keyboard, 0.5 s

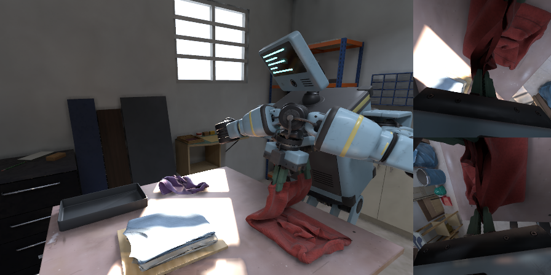R 316 279 647, 11 93 -35, -52 35 78, 7. L 203 282 580, -16 99 4, 56 12 -82, 3. Base. Camera 1330, 0 22 98, 100 2 0

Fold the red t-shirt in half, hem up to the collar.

R> d33 f34 s50 k1 l1 L> d32 f33 s48 i3 j1 x3
